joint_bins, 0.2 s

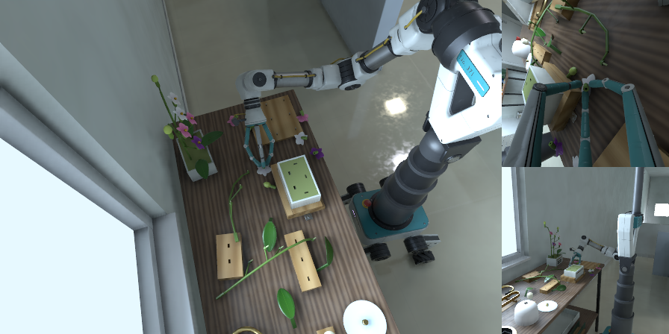R joints 19 23 -5 95 75 -97 111, 538 -143 27, 2 77 -64, -1 -64 -77, 16, tips 0 -15 199, 13 8 199, -12 7 200. Torso joints 403. Base. Camera 575 429 1079, 1 -48 -88, -98 18 -10

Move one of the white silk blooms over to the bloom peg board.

128 128 128 128 128 128 128 12 128 131 128 126 127 128 131 126 128 128 128 128 128
